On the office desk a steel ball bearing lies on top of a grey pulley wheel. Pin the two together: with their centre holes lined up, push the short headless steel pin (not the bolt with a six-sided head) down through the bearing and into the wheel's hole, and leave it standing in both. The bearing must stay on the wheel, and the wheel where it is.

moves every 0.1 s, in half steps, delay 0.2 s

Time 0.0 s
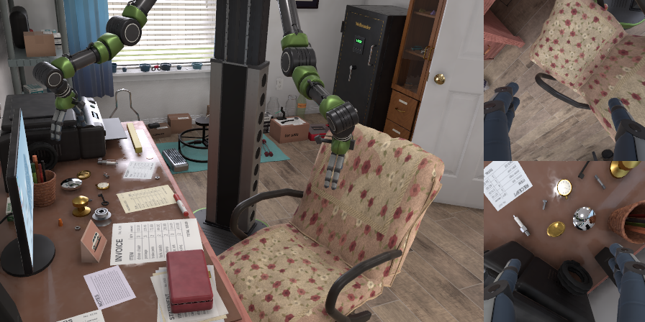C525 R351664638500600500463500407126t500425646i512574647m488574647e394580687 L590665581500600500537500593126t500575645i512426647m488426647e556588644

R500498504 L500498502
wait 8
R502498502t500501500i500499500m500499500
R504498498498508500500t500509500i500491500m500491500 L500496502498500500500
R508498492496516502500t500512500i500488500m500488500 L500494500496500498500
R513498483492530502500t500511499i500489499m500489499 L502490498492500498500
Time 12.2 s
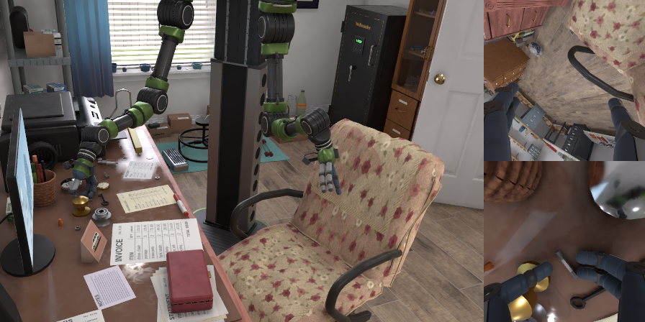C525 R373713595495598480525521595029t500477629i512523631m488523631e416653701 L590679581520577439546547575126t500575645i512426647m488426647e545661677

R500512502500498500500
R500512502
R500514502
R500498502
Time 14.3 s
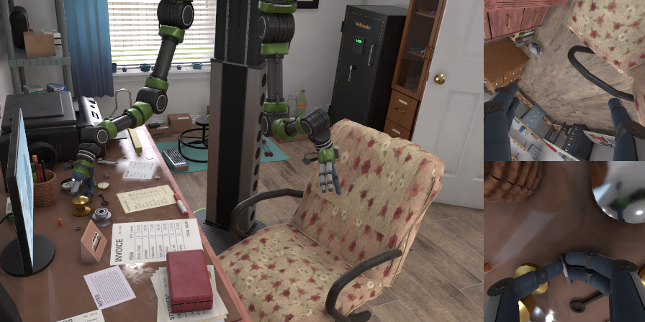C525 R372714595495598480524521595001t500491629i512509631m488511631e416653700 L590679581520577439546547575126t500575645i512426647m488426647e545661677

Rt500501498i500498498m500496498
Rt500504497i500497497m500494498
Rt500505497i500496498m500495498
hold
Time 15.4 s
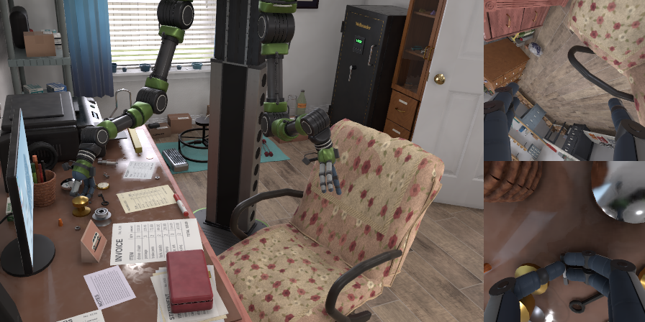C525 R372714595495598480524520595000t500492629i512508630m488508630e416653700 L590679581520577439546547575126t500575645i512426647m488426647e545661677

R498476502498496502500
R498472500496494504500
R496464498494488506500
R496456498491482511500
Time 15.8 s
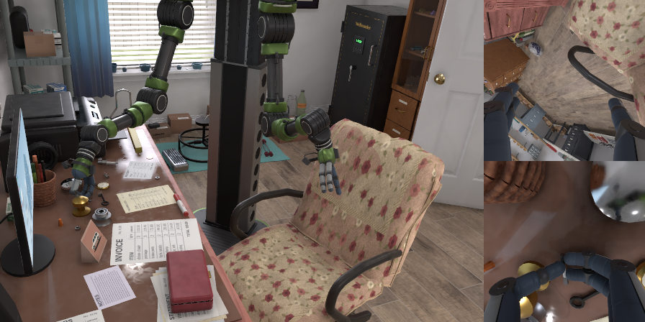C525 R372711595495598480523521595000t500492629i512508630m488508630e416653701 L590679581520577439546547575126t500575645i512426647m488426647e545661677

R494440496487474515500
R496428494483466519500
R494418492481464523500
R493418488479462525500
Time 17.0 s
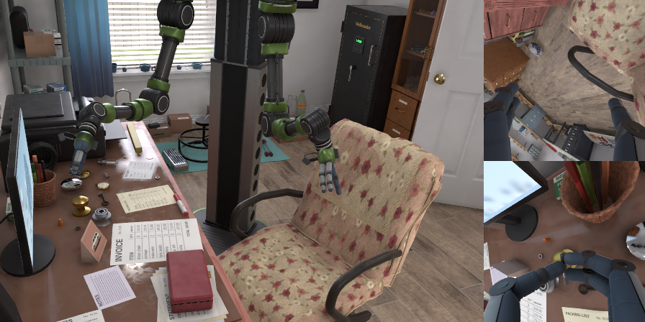C525 R369683587477582448466544583000t500492629i512508630m488508630e417656707 L590679581520577439546547575126t500575645i512426647m488426647e545661677

R499496456476480539500
R507506454476482541500
R519514455476484543500
R532520458476484543500
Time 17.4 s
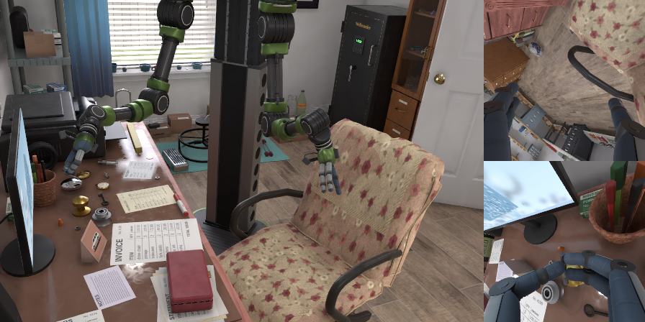C525 R368681580469569435447544572000t500492629i512508630m488508630e417655705 L590679581520577439546547575126t500575645i512426647m488426647e545661677

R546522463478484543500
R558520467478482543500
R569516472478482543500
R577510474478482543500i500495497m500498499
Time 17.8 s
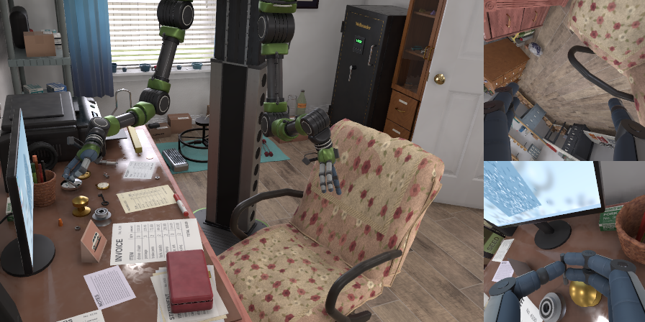C525 R373683573461552424432538562000t500492629i512508630m488508630e419655705 L590679581520577439546547575126t500575645i512426647m488426647e545661677

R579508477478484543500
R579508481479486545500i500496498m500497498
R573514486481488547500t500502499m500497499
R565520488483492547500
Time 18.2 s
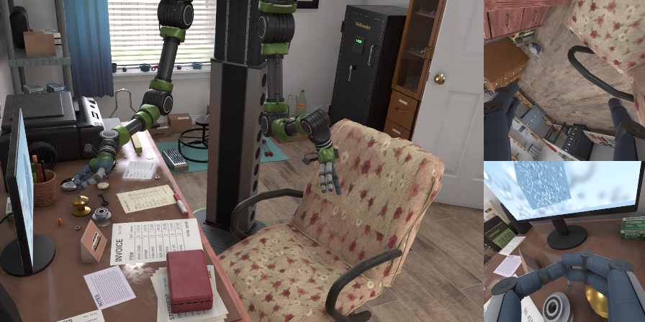C525 R385685568458533416419527551000t500496626i512505628m488507629e422656704 L590679581520577439546547575126t500575645i512426647m488426647e545661677

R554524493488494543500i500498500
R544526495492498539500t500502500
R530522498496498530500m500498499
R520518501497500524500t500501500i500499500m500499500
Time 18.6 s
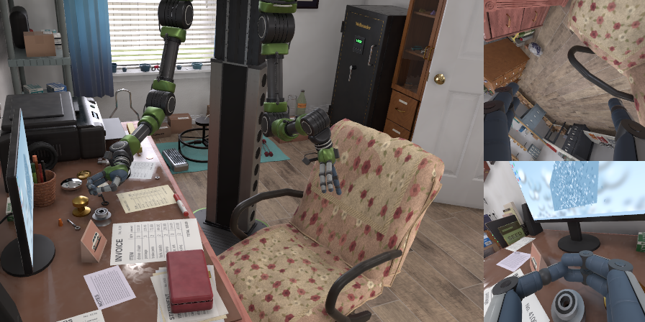C525 R395688566456516411412511546000t500496626i512505629m488505629e425655703 L590679581520577439546547575126t500575645i512426647m488426647e545661677

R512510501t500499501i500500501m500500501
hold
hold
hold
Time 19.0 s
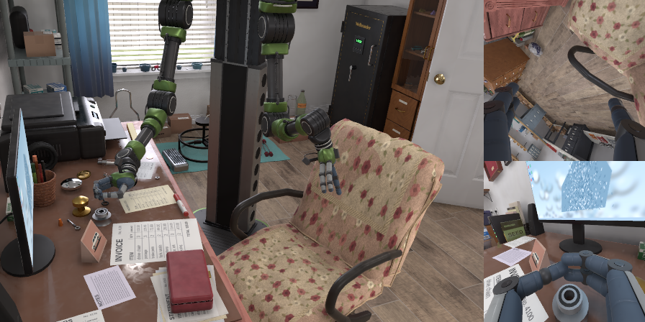C525 R398691565455509411411500546000t500495628i512505630m488506630e426655702 L590679581520577439546547575126t500575645i512426647m488426647e545661677

Rt500503499i500498499m500498499
Rt500505498i500496498m500496498
R494494500500502496500t500503498i500498498m500498498 L500496500
R488486497500508492500t500495500i500504500m500504500 L502492494
R479474491499516484500t500488502i500510501m500510501 L505488484498500500500
R473462486499526474500t500486502i500512501m500512501 L509482475
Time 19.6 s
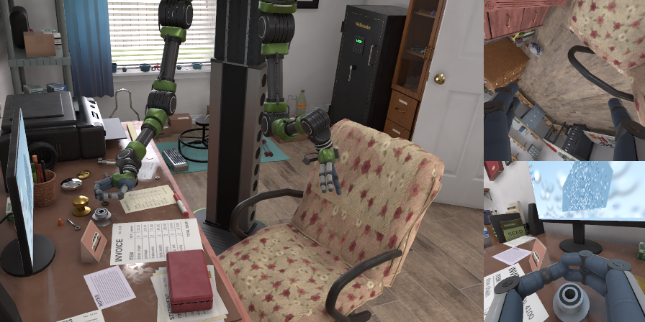C525 R398691565454509412411501546000t500496627i512505630m488506629e426655701 L590679581520577439546547575126t500575645i512426647m488426647e545661677

R467454484498532466500 L512478467498500498500
R465454482498534462500 L512474465498500498500
R465454484498534460500 L512474463496500498500
R467456484500534460500 L512472463
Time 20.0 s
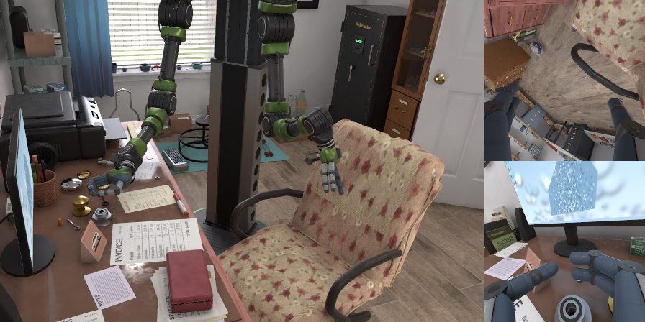C525 R393685562443517419421515559017t500482629i512516631m488517630e427654699 L592676576521576439546548575126t500575645i512426647m488426647e547659672

R467458486500536458500 L512474465
R467460486500534458500 L512472465496500498500
R469460486500534458500 L512472467
R469464486502534460500 L512470465
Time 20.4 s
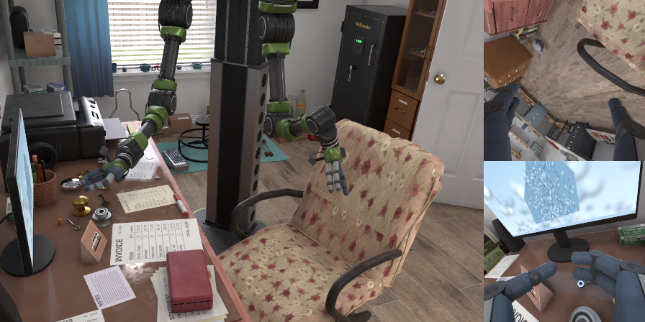C525 R388679560434530431438531572018t500482629i512517631m488518630e427652695 L594672570521575437547549574126t500575645i512426647m488426647e548657666

R471464488502534460500 L512468465
R471466490502534460500 L510468465496500500500
R475466491502534458500 L510468467
R475468491502534458500 L510468469496500498500
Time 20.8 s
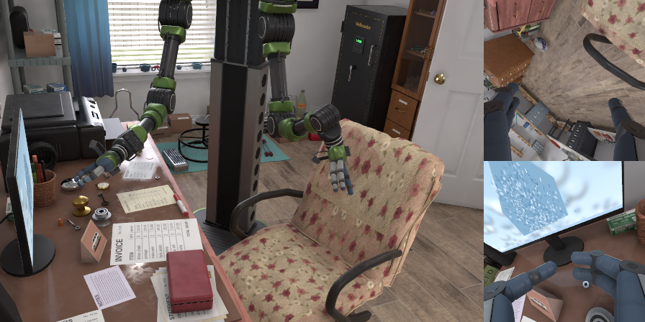C525 R383674557431546444460541582019t500482629i512517631m488518630e427648689 L596668564521574436547549573126t500575645i512426647m488426647e550654661

R480470493504534458500 L510468469
R482470495504534458500 L510468469496500498500
R484470497504534460500 L510466467
R486470499504534460500 L510466469
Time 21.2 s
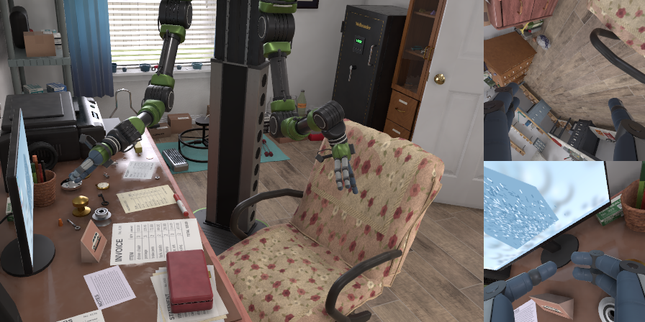C525 R380670556434562457486546587019t500482629i512517631m488518630e426642681 L597663559522573435547550572126t500575645i512426647m488426647e552652656

R486470501506534460500 L510464469498500498500
R488470503506534458500 L510464471498500498500
R490468505506534458500 L510462471496500498500
R490466505504534458500 L510464471
